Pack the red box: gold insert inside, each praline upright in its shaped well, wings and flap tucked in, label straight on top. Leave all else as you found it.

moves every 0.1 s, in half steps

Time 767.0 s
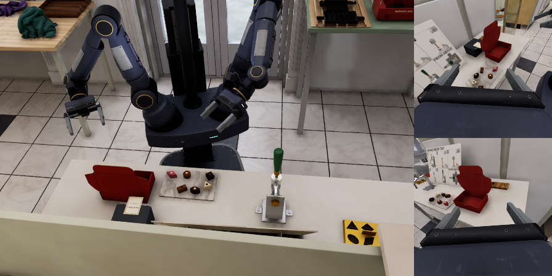C544 R375730509533532411406505467110e404650561 L490715489425542449454522586110e550654586

hold
R502496501 L502496501
R502488501e500488500 L502488501e500488500
R500476500e498476499 L500476500e500474500
R499464502e497464500 L499464502e500462500
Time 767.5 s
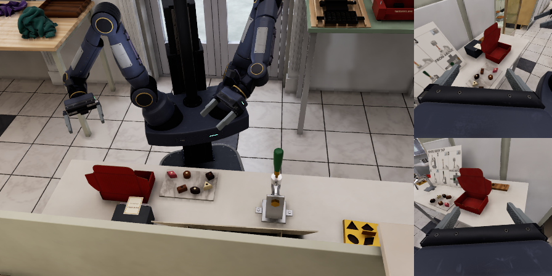C544 R375727509533532411406505467110e405648561 L490712489425542449454522586110e550651586

R499454502e504458501 L500456503e500460503
R502444501e512454501 L500444503e503458507
R502444501e509454501 L502444501e501456506
R502452501e502456501 L500452500e500456500
R500458500e498458499 L500458500e498456499
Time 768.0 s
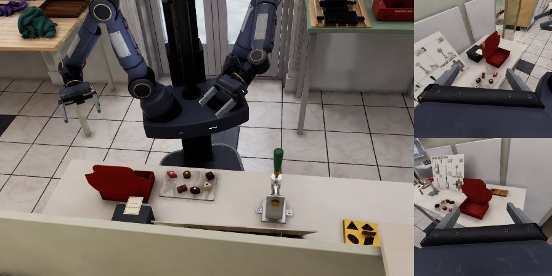C544 R375714509533532411406505467110e406636561 L490699489425542449454522586110e551640587

R500460500e496458499 L499460502e500458497
R499458502e497456500 L502458501e500456500
R500456503e500458500 L500456503e500458500
R502454501e503456500 L502454501e500458500
R502454501e502456501 L502454501e500456500
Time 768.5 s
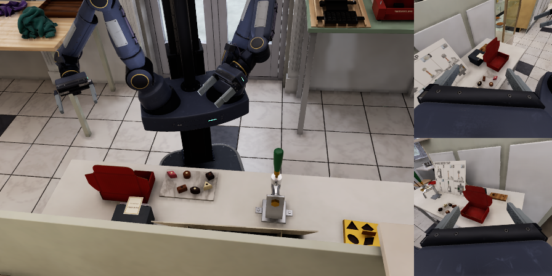C544 R375703509533532411406505467110e406625561 L490688489425542449454522586110e551629587

R500456500e499456502 L500456500e500456500
R499456502e498456499 L500458500e501456498
R500458503e498458499 L499458502e500458500
R502458501e500458500 L500458503e500458500
R502456501e500458500 L502456501e500456500
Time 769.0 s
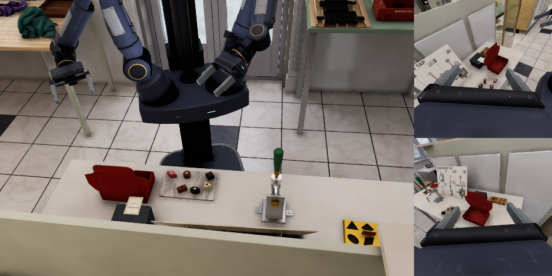C544 R375692509533532411406505467110e406614561 L490677489425542449454522586110e551618587

R500456500e498456499 L502456501e500456500
R500460500e494458498 L502460501e500456497
R500470500e486460499 L500470503e497456493
R500482503e488474499 L499482502e497470493
hold
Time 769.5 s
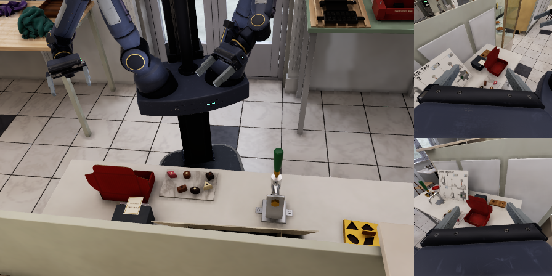C544 R375684509533532411406505467110e404604561 L490669489425542449454522586110e550607586

hold
R502498501 L502498501
hold
hold
B501502500
B504510501
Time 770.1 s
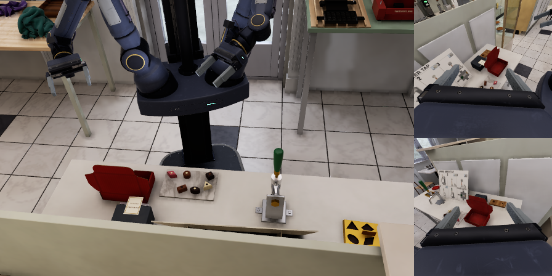C544 R375684509533532411406505467110e404604561 L490669489425542449454522586110e551607586

B509521502
B515533503
B520543503
B523552504
B526558505
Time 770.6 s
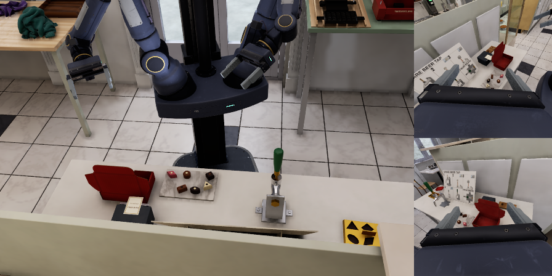C544 R398684502534532412406505466110e424604555 L514669483425542448453522585110e570607582

B526559505
B527561505
B526558505
B525555505
B522548504
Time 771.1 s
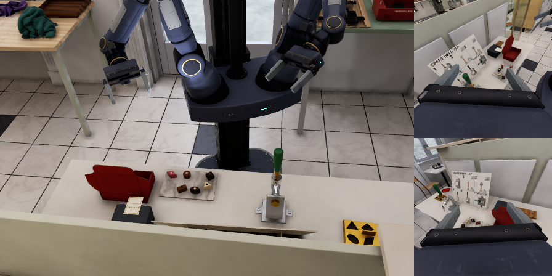C544 R432684492535532412407505464110e456604546 L548669476426542447451522585110e602607575

B518539503
B512528502
B507516501
hold
hold
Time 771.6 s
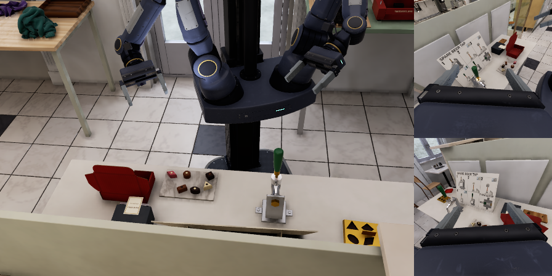C544 R443684489536532412407505464110e470604542 L559669473427542447451522584110e616607572

hold
hold
hold
R519518494508494503460 L515520489497498488460
R539540484516488504460 L533542475493498473460
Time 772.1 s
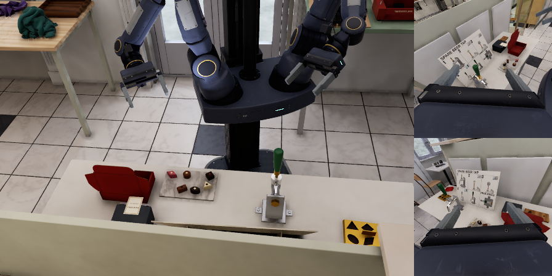C544 R445687488538536415408505461110e470604542 L561672472430545445452526584110e615607571

R561562473525480506460 L554566460489496457460
R576578466533474509500 L565580451487494446500
R585588465536472511500 L572584441483492441461
R583586466535472513460 L571578435482494443500
R577570472528476515460 L563564440482494453500
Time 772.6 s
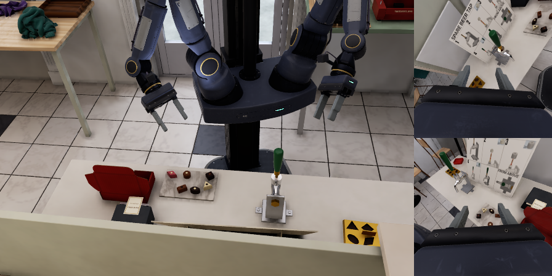C544 R465708479551561439419511443061e466605543 L578692457459564435468557576060e614607558

R561550477517482517471 L549546446486496465500
R556542481512484518500 L546536450485496469500
R544534483510486517500 L536532457488496476500
R534522487505490514500 L524526470492496487500e563536467
R526514492502494511500 L518516478495496494500e568538477
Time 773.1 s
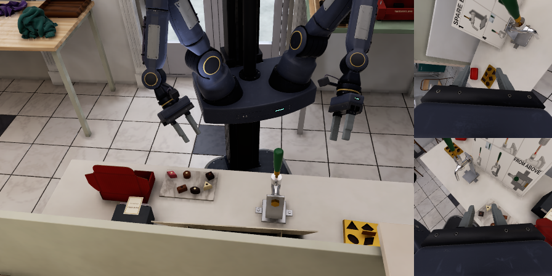C544 R477717474548573451425505434040e461607541 L587701445474564428479569569060e622612545

R522510494501494508500 L516506482495494496500e559536483
R520510492500494507500 L512506479495494496500e548534481
R519512491499496509500 L511508478495496496500e537530480
R521512491500494510500 L511510478495496496500e528526478
R520510492501494508500 L512508479495496496500
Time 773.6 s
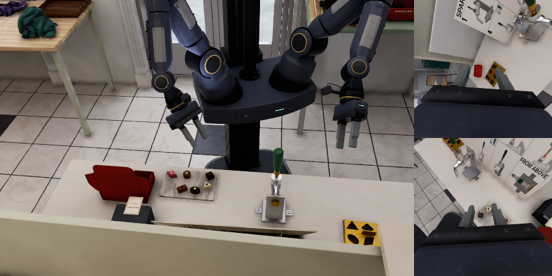C544 R482720472545576454428500431040e458608539 L590703440479562425478572566060e633621540

R520510492500494507500 L512510479495496496500
R520510492499496509500 L511510481495496496500
R520506490497496508500 L512510484497496498500
R517502487496498505500 L509508484499494502500
R514500488495500504500 L508508486499494504500
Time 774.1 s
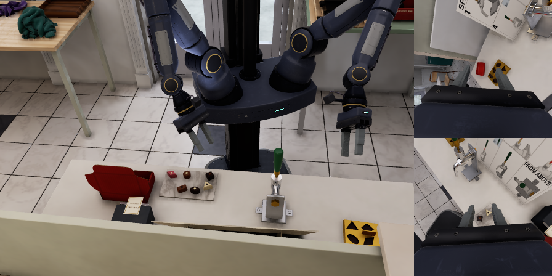C544 R487722468542579454431495428040e455609536 L593706435483560422477574563060e638626535

R514500488495500504500 L507508487498494503500
R515500489496500505500 L508510489499494502500
R517500487496500505500 L507510487499494502500
R515500489495500504500e480510490 L508508486499494502500
R515500489495500504500e475514490 L507508487499494504500
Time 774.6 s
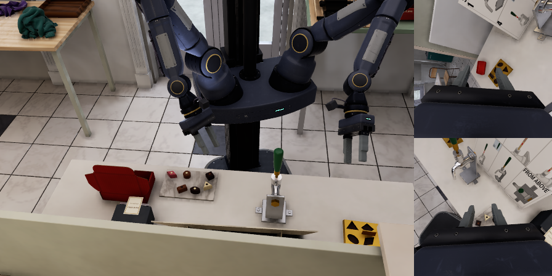C544 R492723464538578451431489428040e452611533 L595709430486559421471574560060e640631531

R514500488495500504500e475514490 L507508487498494503500
R519500491496498502500e487510483 L509510487499494502500
R519502491498498503500e508500479 L509510487499494502500
R517500487496500502500e528492475 L508510486499494504500
R515498479494506501500e534490473 L510516483501490508500
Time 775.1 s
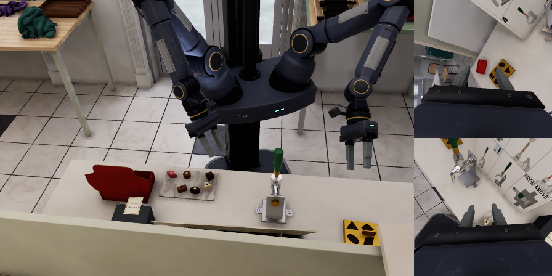C544 R496724461537578449432485428040e451613528 L597712427489558420466574558060e643636527

R514496473494514498500e532492469 L513520482502486511500
R514498471495516496500e532494466 L514524483503486512500
R511498471495516494500 L516524482504484515500
R513498472495518494500 L517524480504484515500
R504506474500524493500 L519534477506480519500
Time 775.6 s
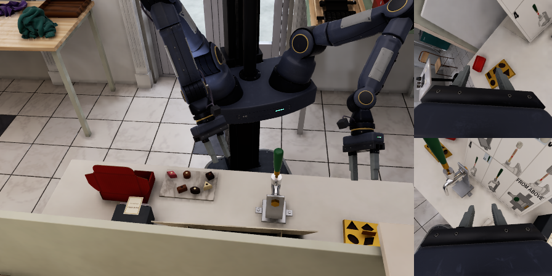C544 R500723453531574440421485440040e459611520 L601719421492560420449566555060e645643522

R493518475509534487500e528504461 L525552472511470530500
R482524480514536483500e521506464 L527566473516464539500
R484520488513530485500e517504473 L523566482518464540500
R488512496507518490500e510502483 L519560491518466540500
R496504499504508495500 L515560496518468540500
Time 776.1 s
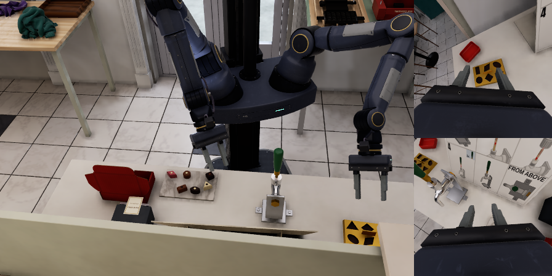C544 R497728449525576441408500460040e464612513 L608736415494569428415534541060e647655515

L514562498520470541500
R499498502 L513558499519472538500e510542490
L513550499517474534500
L507538500513480527500
L504524501507488517500
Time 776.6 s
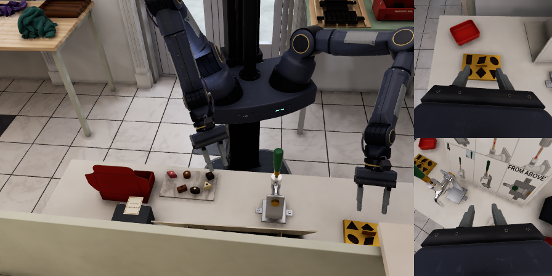C544 R497728449525577441408500461040e464612513 L610749414486576437403501523060e649665512

L502508501503496507500
hold
hold
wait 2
L498496503
R500498503
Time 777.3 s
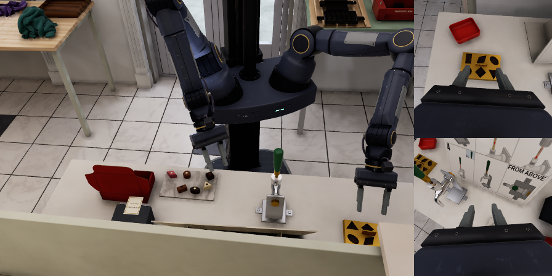C544 R497728449525577441408500461040e464612513 L611749414486577437403500522060e650666512

hold
L500498503
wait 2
L498518489500500500496
L499540477
L498550472
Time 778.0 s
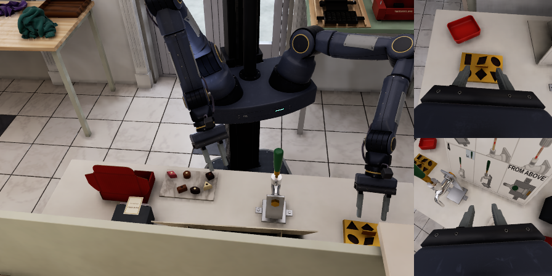C544 R497728449525577441408500461040e464612513 L611755411486577438403500522056e649670510

L497544473
L498538476
L497532480
L496526485
L497522488
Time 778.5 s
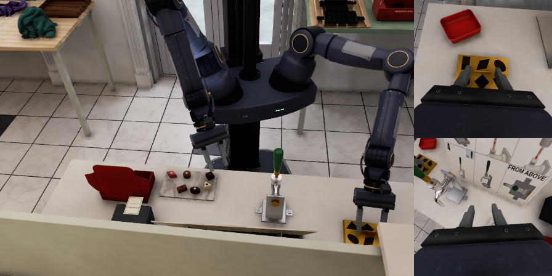C544 R497728449525577441408500461040e464612513 L610764406486577438403500522056e646679505

L497512493
hold
L499498502
L499498502500498500496
hold
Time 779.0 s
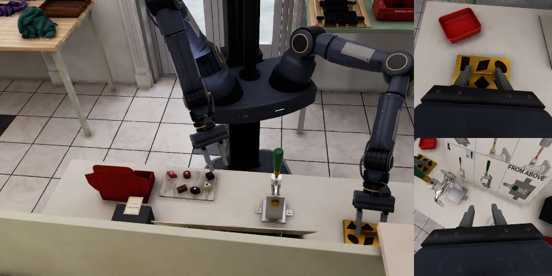C544 R497728449525577441408500461040e464612513 L610765405486577437402500521056e645681504

L500498500500500500496
hold
L500498503500500500496
hold
L499498502500500500496
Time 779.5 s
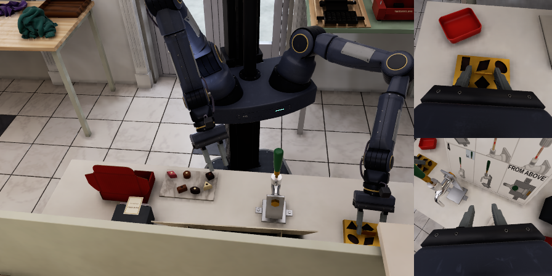C544 R497728449525577441408500461040e464612513 L610765404486577438402500522052e645681504

L499498502
hold
L500498503498500499496
hold
L499498502500500500496
